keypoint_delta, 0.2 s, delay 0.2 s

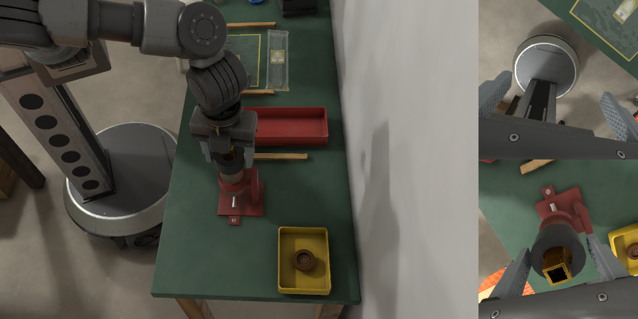R -68 655 459, 0 100 0, 98 0 -20, 68. L -264 586 1009, 0 100 0, 32 0 -95, 110. Base. Camera 1618, -6 82 57, 100 7 0

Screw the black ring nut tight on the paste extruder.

R499500499523501424479500580 L500500500 B500500500
